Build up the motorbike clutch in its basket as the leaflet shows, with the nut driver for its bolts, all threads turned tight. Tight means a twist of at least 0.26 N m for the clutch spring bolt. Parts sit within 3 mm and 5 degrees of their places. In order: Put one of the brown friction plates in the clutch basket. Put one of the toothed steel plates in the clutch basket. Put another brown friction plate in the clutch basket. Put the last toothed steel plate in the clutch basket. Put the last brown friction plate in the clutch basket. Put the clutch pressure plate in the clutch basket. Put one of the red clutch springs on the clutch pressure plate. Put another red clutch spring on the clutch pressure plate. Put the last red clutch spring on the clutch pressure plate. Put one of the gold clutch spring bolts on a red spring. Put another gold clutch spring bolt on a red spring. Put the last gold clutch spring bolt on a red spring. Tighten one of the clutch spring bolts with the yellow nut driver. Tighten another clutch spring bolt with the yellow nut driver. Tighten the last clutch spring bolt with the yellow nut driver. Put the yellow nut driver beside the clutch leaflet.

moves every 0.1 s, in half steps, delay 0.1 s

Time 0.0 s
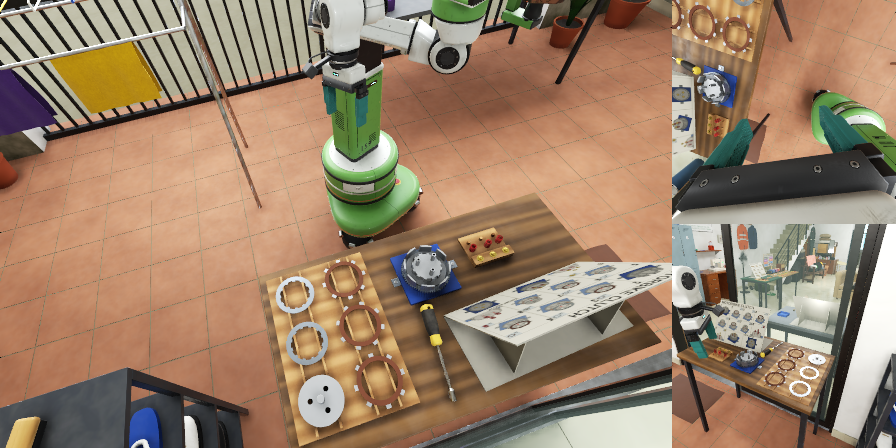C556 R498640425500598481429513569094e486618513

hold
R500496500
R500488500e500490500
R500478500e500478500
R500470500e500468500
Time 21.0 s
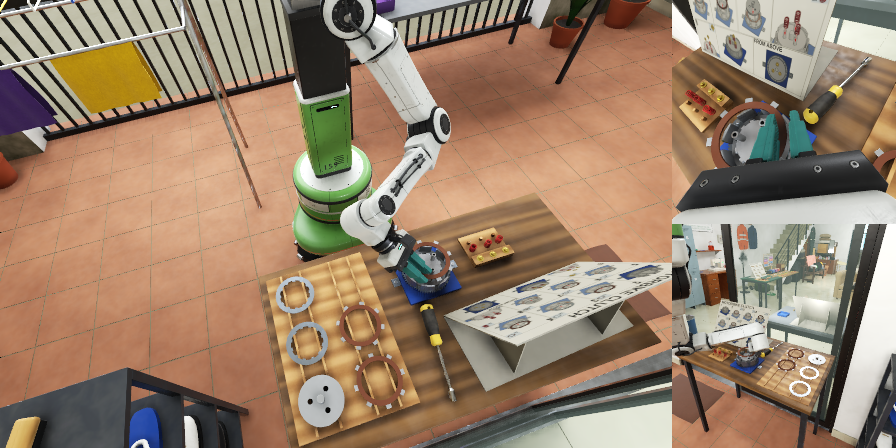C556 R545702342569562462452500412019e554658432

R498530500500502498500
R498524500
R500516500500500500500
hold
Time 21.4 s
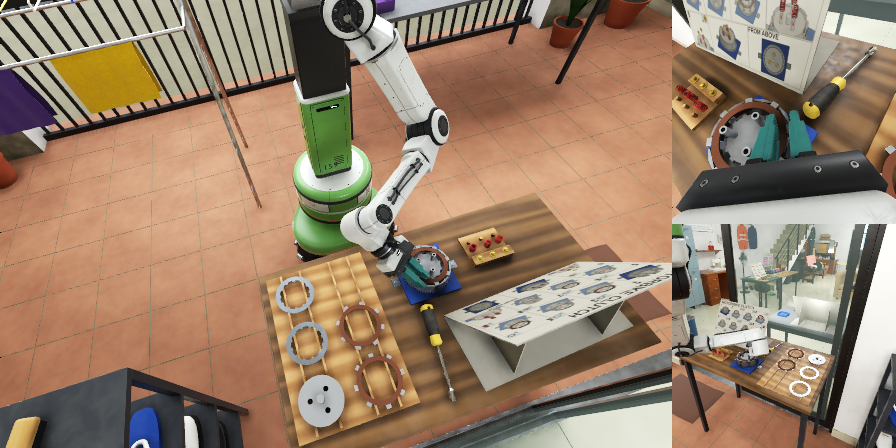C556 R544707342569561462452500412019e553659432

R500502500
R500500500
hold
hold
R500500500500500500510
R500500500500500500506
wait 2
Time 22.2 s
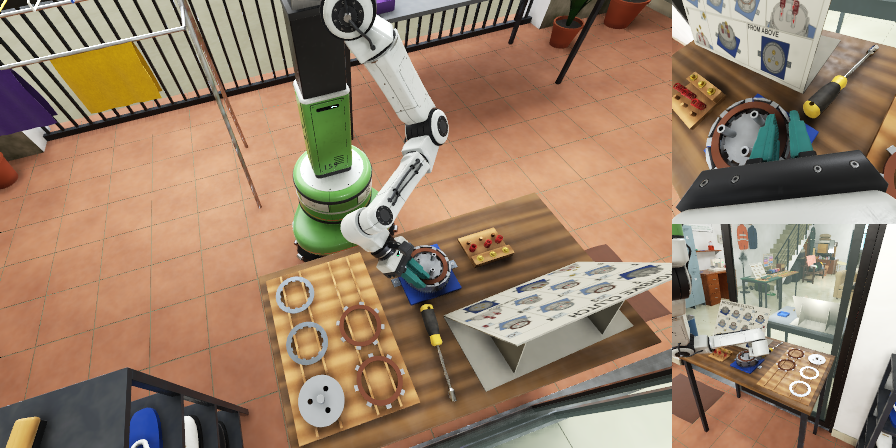C556 R545708342569562462452500412019e553659432

hold
hold
R500490500
R500476500e502498504
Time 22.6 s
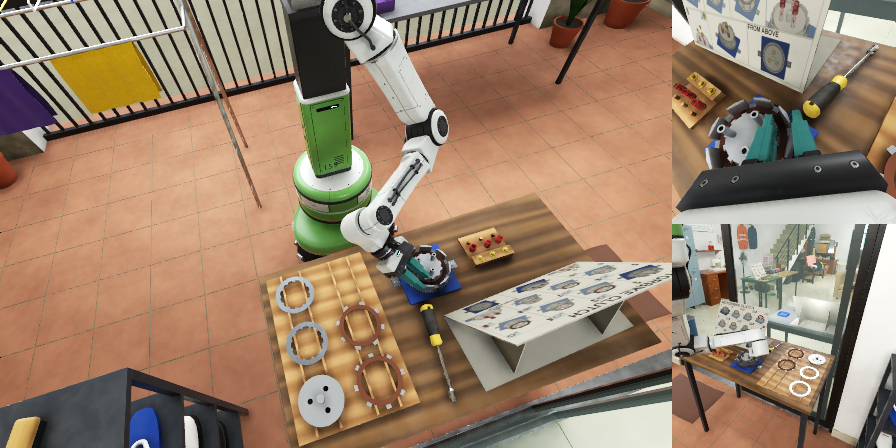C556 R544707342569562462452500412025e553659432

R492458500500502500500e504496502
R474444499500508500500e506494496
R444452496500514500500e501498486
R412478494500522500500e487506479
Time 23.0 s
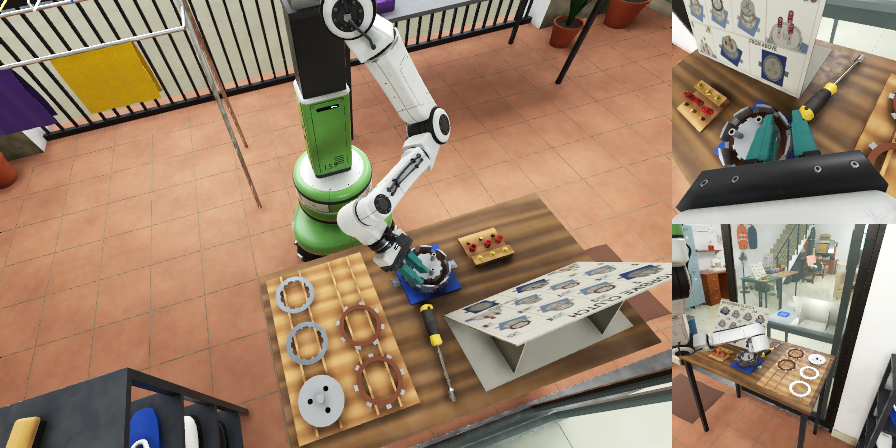C556 R541698341567562459448500414025e554658432

R390500493500528500500e477512475
R384508493500530500500e471512473
R384508493500530500500e465514473
R384508493500530500500e461514474
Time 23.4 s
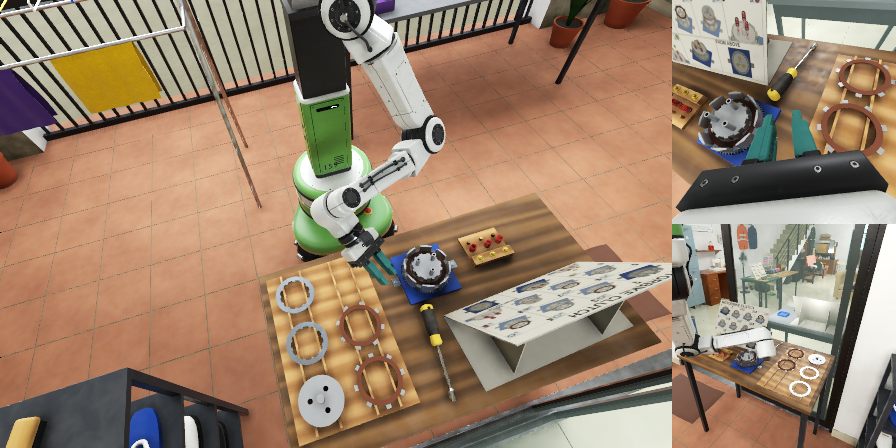C556 R515698340557562445431500428025e548660426

R384508493498530500500e459516474
R384508493498530500500e455516476
R384508493500530500500e451516478
R382508493500530500500e449516482
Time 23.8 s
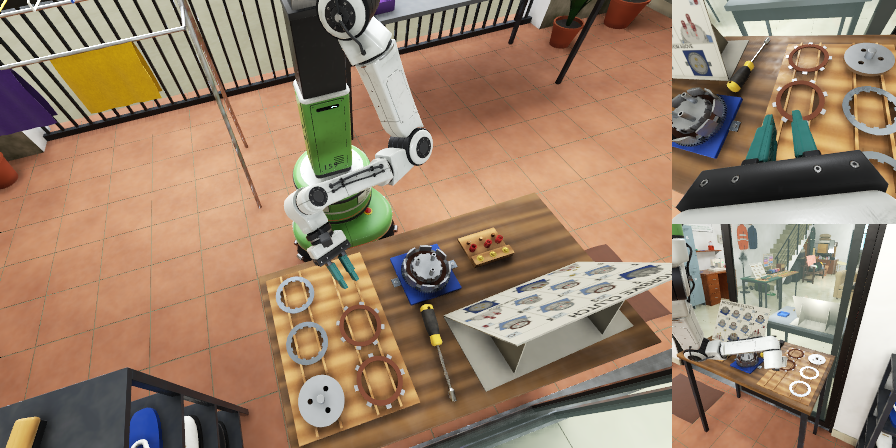C556 R490700338544561434417500445025e538664421

R382508495500530500500e447516486
R384506495500530500500e444516490
R386510493500530500500e442514494
R386518495498532502500e444514498
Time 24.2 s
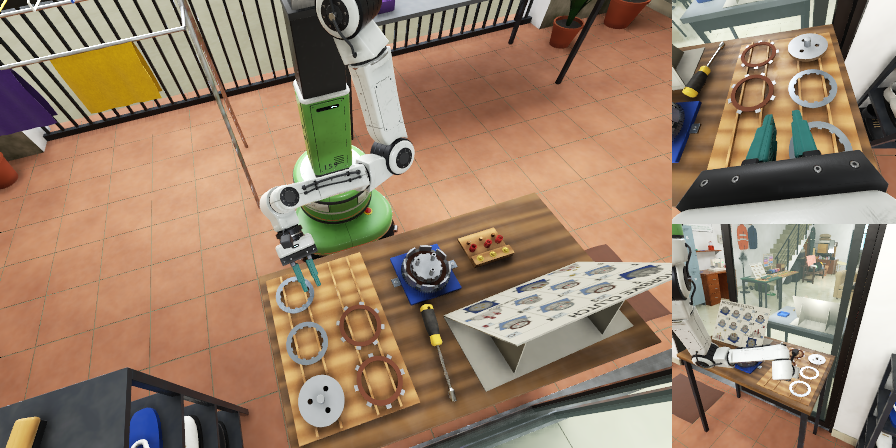C556 R466702337529562427407501464025e525668418

R400526496498530502500e452512502
R422534497500524500500
R446534498500518500500
R466526499500512502500
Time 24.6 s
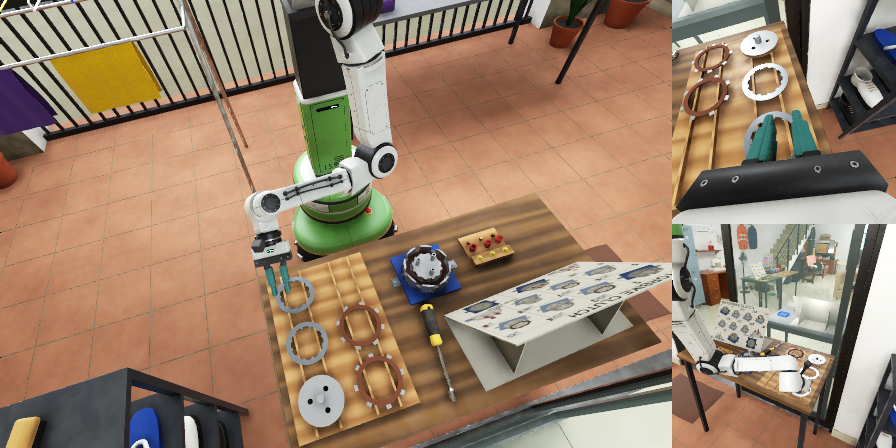C556 R448709336515561423402501481025e516670419

R484514497500508502500
R494506498
hold
hold
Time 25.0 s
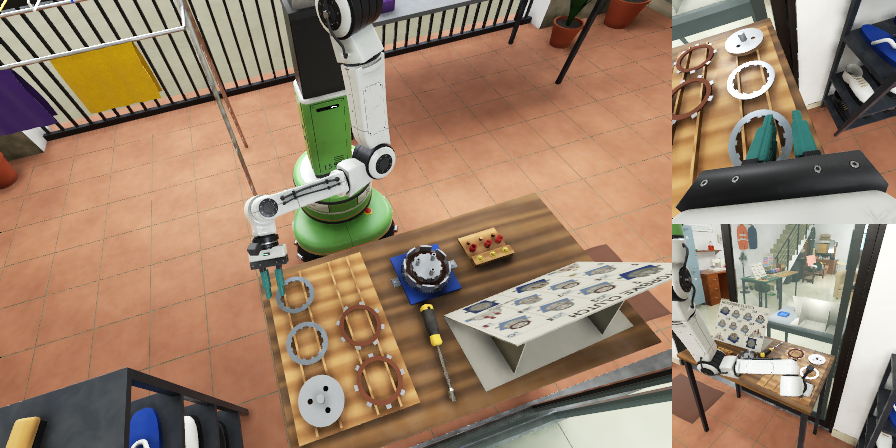C556 R446711336512561422401500484025e516670418

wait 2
R498512500500500500496
R498522502
R498526502
R500522500
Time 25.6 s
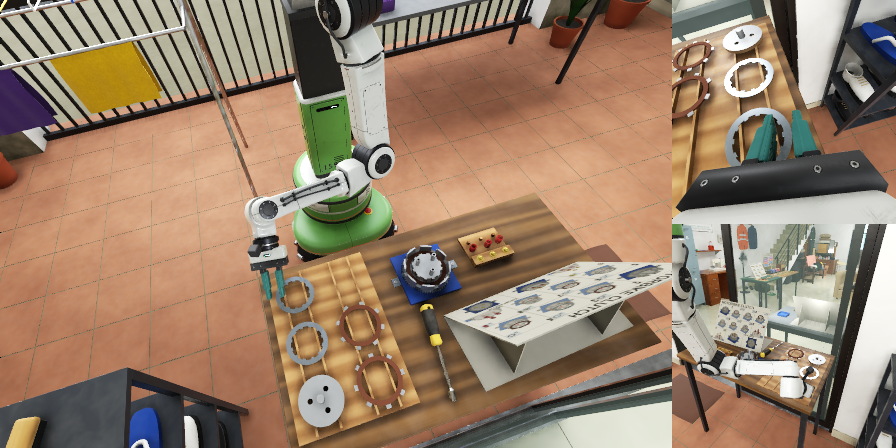C556 R446714336512561422401500484024e515670419

R500516500
R498510500
R492504500
R486500497
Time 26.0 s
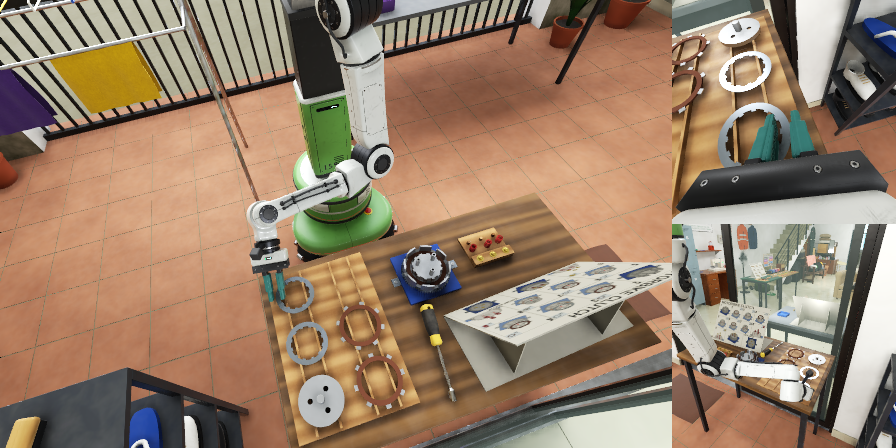C556 R446717336512561422401500484021e514670419

R488502497
R496504500
hold
hold
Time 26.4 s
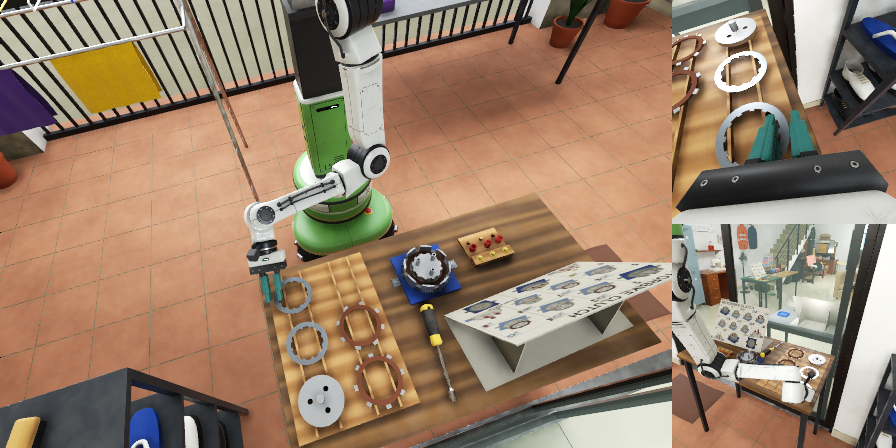C556 R444717336512562422401500484021e512670420

hold
R500500500500500500496
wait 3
R500498502500500500496
R500498502500500500496
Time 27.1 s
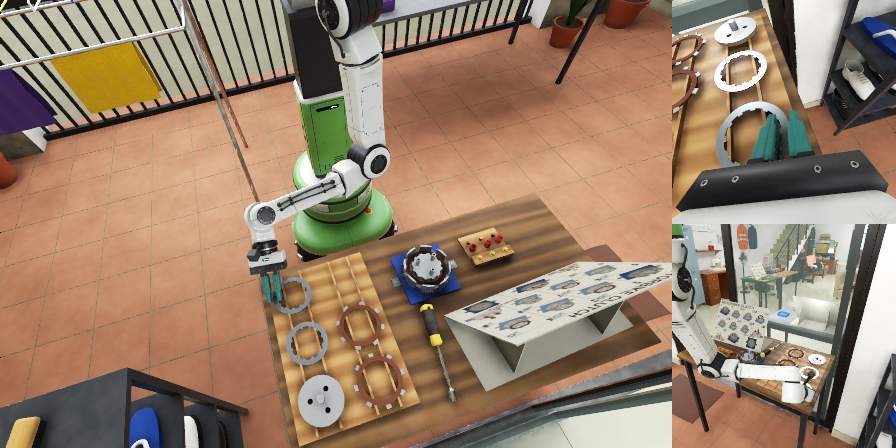C556 R444718336512562422401500484014e512670419

R500500500500500500496
hold
R500490500500500500496
R500472500e502500504
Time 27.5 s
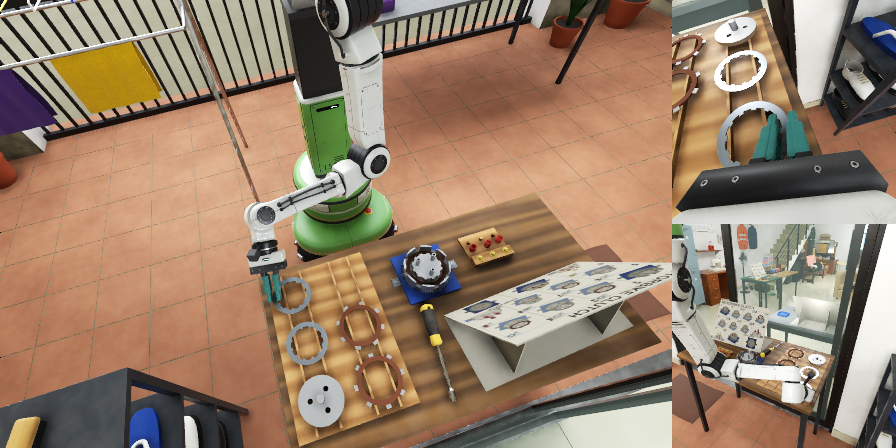C556 R444717336512562422401500484014e513670419

R510454500500498500500
R528442501498492500500
R558446502498484500500
R590464504500476498500
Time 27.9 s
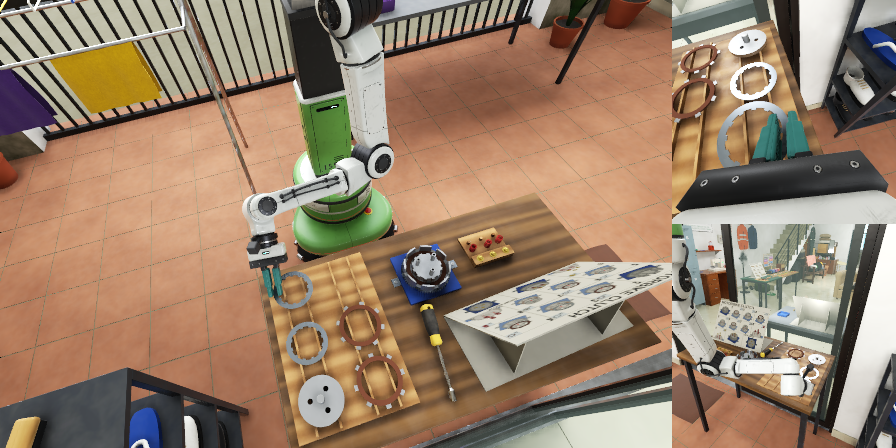C556 R450706336516561422402499479014e517669418

R612480505500470498500e560488499
R618486505500468500500e562486507
R618486507500468500500e560486509
R620486507502468498500e558484510
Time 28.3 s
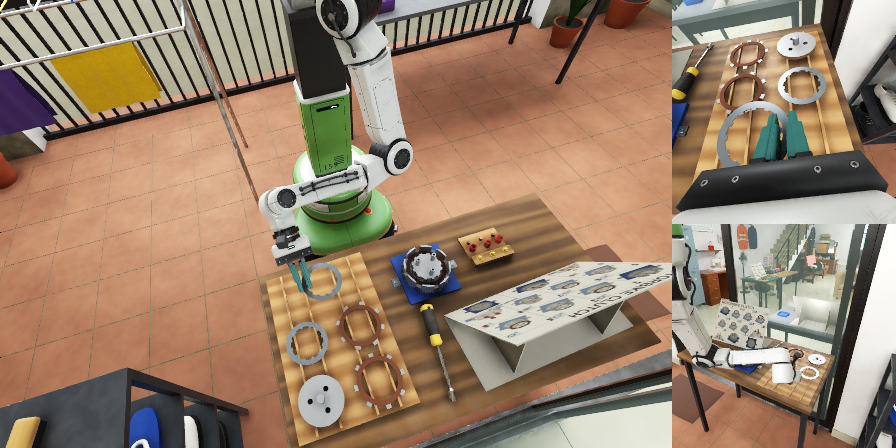C556 R474702337532561427409499459014e531666419

R620488509502468498500e553484514
R620486507500468500500e551484518
R618488509500468500500e549484520
R618488509500468500500e545484522
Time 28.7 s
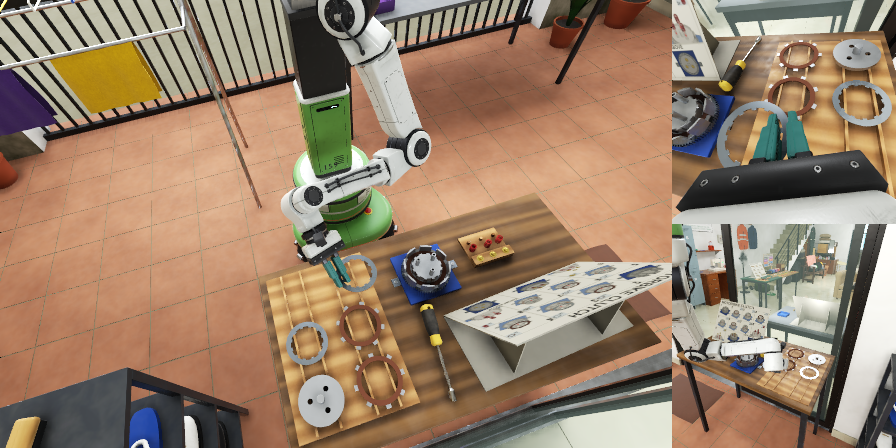C556 R499700339548561437420499439014e542663422

R618490509500468498500e541484526
R618494509500468498500e537486528
R616496509500468500500e533488527
R616500509500470500500e529488527
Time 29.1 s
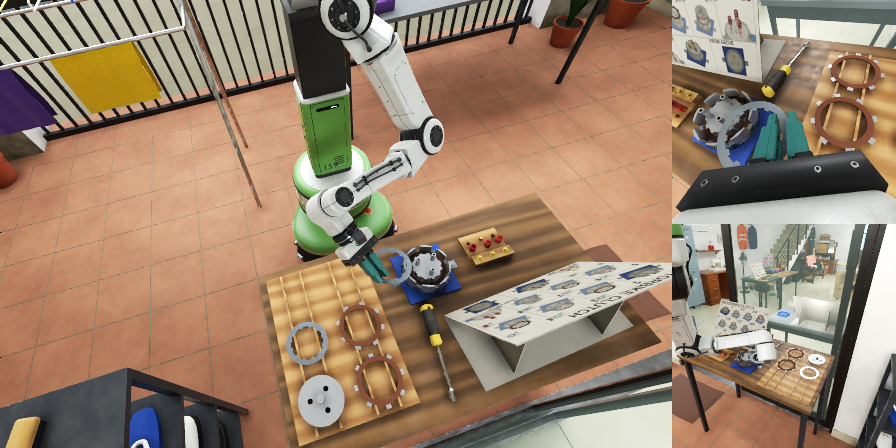C556 R520699341560561448434500425014e549660427

R606502508502472500500e523490525
R588502508500476500500e515492519
R564500507500482500500e509496512
R542500504500488498500
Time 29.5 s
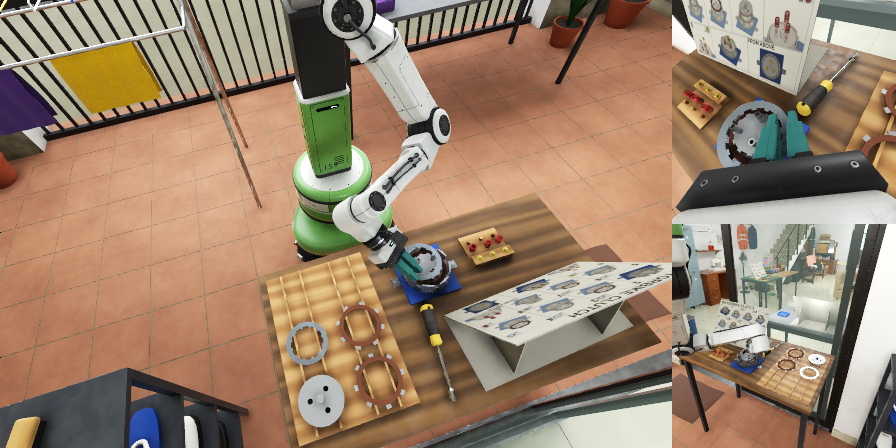C556 R541699343568561460450499414014e554658432

R522500503
R508500502500498500500
R502498500
hold
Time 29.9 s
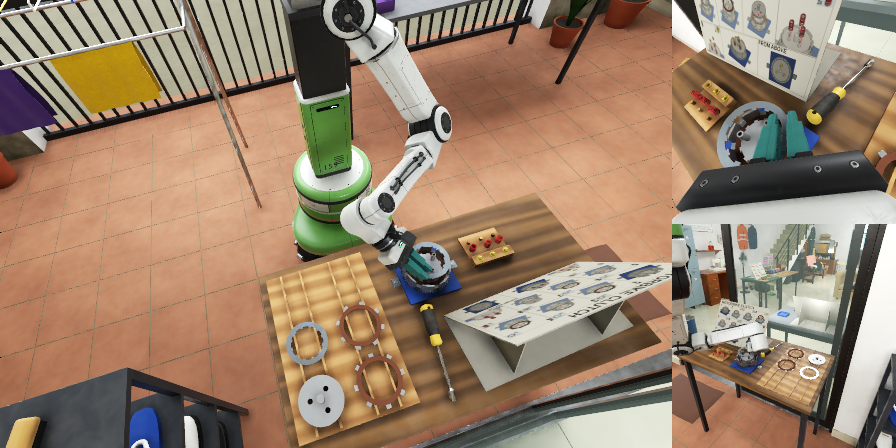C556 R545699343570561463453500412014e555657433

hold
hold
R500514502
R502530502500498500500
R502534502
